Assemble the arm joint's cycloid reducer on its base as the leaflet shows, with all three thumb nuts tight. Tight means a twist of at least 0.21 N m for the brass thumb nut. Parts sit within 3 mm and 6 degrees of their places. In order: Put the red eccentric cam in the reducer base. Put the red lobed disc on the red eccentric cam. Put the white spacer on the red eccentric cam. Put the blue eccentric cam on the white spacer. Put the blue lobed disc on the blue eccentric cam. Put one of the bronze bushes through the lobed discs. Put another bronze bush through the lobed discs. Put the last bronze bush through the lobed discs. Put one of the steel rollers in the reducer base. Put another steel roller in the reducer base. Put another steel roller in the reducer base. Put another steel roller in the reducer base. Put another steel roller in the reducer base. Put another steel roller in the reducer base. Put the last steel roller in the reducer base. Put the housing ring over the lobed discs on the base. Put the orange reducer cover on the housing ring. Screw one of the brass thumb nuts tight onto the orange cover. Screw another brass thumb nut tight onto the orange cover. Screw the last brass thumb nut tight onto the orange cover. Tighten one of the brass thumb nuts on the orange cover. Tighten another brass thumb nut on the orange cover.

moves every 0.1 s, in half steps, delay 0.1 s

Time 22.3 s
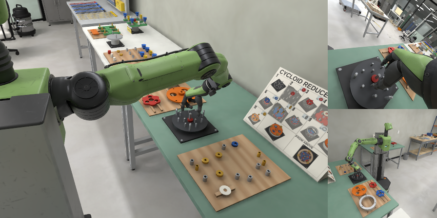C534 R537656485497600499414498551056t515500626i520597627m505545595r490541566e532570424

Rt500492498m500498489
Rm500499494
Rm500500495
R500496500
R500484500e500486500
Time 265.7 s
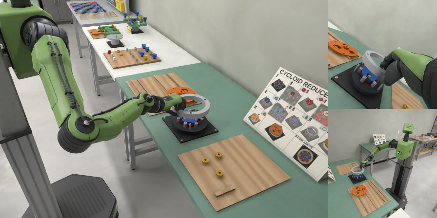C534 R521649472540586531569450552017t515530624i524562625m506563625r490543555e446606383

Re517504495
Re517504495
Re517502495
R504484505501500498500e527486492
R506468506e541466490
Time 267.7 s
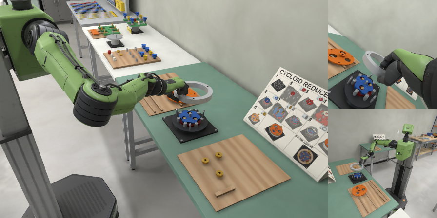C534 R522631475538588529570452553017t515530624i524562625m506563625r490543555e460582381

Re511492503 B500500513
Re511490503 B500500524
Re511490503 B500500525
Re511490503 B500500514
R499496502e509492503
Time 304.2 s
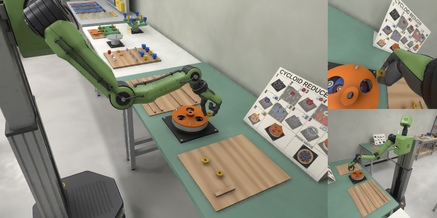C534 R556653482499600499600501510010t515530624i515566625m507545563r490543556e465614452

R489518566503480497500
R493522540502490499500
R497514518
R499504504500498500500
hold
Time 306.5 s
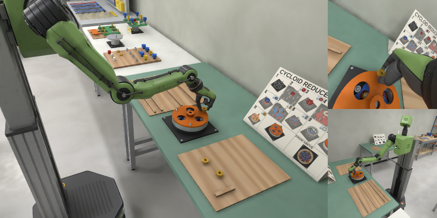C534 R553659495500600501598500522011t515530624i515567625m507545563r490543556e463615458

Rt500497500i500502500
R500502500i500502500
Rt500498500
hold
hold
R510496491500502500500
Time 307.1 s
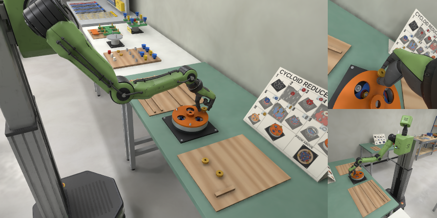C534 R553660495499600501598501522016t515527624i515570625m507545563r490543556e463615458

R525494473499508498500
R525494494499502498500t500498500i500499500m500499505r500499504
R506498548500486500500
R480498565500480500500t502499500
R456498532t508506500m500500501
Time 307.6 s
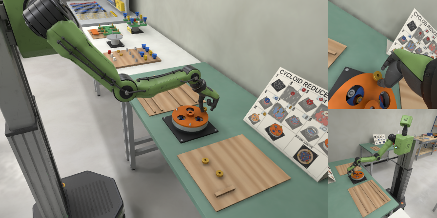C534 R556659497500600500597500526024t509517624i515570625m507544567r490542559e465612461

R458502479500504500500t505506500m500500501r500499501
R481502433500518500500t501502500m500500502r500499503
R517500434500520500500r500499505
R543504464t499499500i499490499m500500504
R541500519500498500500i500495499
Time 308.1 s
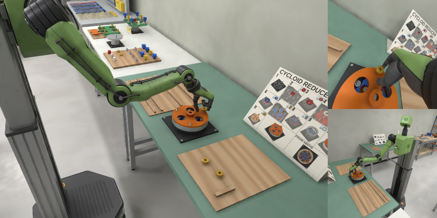C534 R553659490500600500598500519018t516525624i515571626m507543569r490540563e464615455

R515498571500482500500i500499500r500500501
R482500570500480500500m499500502r500500501
R457498530t507507500
R458500473500504500500
R481500433500516500500t501501500m500500501
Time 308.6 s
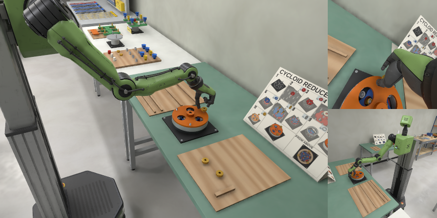C534 R551659499500600500596500528018t515523624i515570626m506543573r490540565e461616459

R515500435500520500500
R543504464i499490499
R542500521500498500500t499500500i500494499
R517498568500482500500i500498500r500500501
R481500569498480501500i500500499
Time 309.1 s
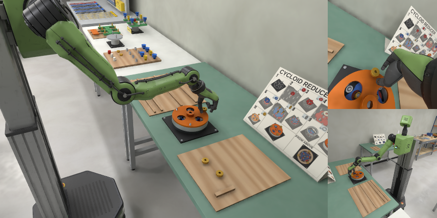C534 R557659493500600500598500521019t512522625i515569626m506543574r490540565e466612460

R457498530t507506500
R458500473500504500500
R483502432500518500500t501501500i500500501
R518500436500520500500
R542504466i499490499
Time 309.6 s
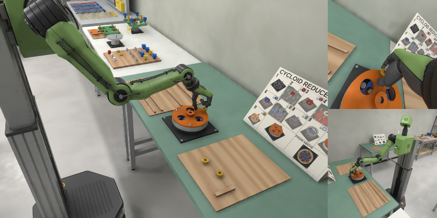C534 R551659492500600500598500521022t515524625i515578626m506543574r490540566e461616455

R542500521500498500500i500494499
R517498568500484500500i500499500
R481500567500480500500
R456498528
R458500473499504498500t503505499
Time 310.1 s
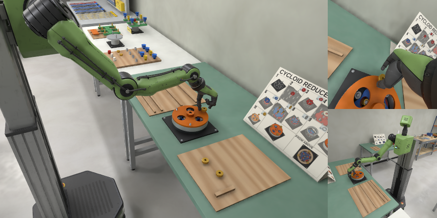C534 R554659500500600500596500528020t514522625i515570626m506543574r490540566e463614461

R483500432500516500500t501501500
R516500436500520500500
R544504466i499489498
R542500521500498500500
R517498568500484500500i500499500
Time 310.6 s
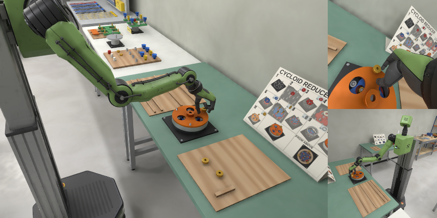C534 R556659490500600500598500519017t515524625i515570625m506543574r490540566e466613457

R481500569500480500500
R457498530t506507499
R458500473500504500500
R483500432500518500500t500501500
R518500436500520500500
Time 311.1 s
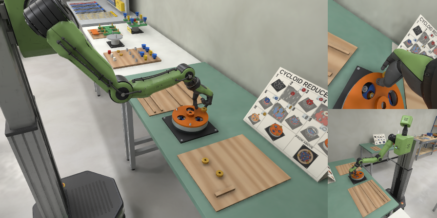C534 R550659496501600501597499525019t516524624i516574626m506543574r490540566e460617456

R542506466i499490498
R542500521500496500500i500494499
R517498568500482500500i500499500
R483500566500480500500
R456498528
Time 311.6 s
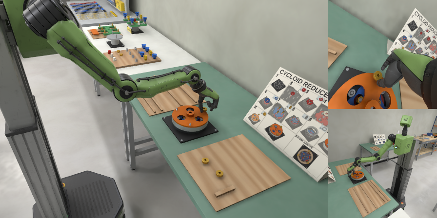C534 R556660498499600500597501526024t510517625i515570626m506543574r490540566e465612461

R455500495t503505499
Rt501501500
R495500497
hold
hold
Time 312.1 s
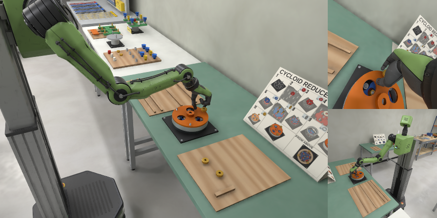C534 R549659499500600500596500528018t515524625i516570626m506543574r490540566e460616459

hold
R505498461500512500500
R514500429500522500500
R534502446498516501500
R544502486i499490499
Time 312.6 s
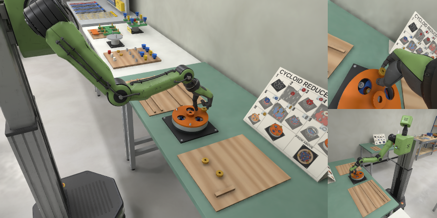C534 R552659491500600500598500519020t515524625i516574626m506543574r490540566e462616455

R530498543500490500500i500497499
R501500577500478500500i500499500
R468498552499484498500i500501500
R453498502t505508499
R468502449500512500500
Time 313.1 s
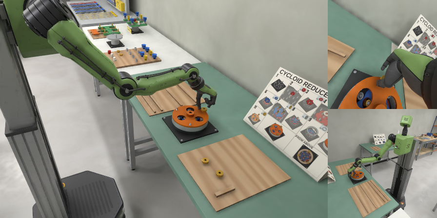C534 R552659500500600500596500528019t515522625i516570626m506543574r490540566e462615460

R500500427500522500500t500501500
R532504448499516502500i499495499
R546504492i499490498
R531498545500490500500i500497500
R500498575499478498500i500499500
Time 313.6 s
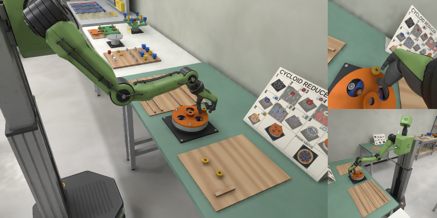C534 R557659491500600500598500519017t515524625i515570625m506543574r490540566e466612458

R468498552501484498500
R453496504t506508499
R468502451500510500500t502502499
R500500427500522500500t500501500
R532504446499518502500t499499500
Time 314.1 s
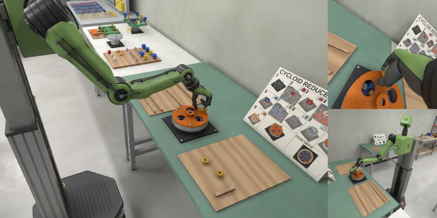C534 R550659495501600501597499524021t516524624i516578626m506543574r490540566e461617455

R545504490499506502500i499490499
R531498545500490500500i500498500
R498500576500478500500
R468498552499484498500
R455496503t506508500
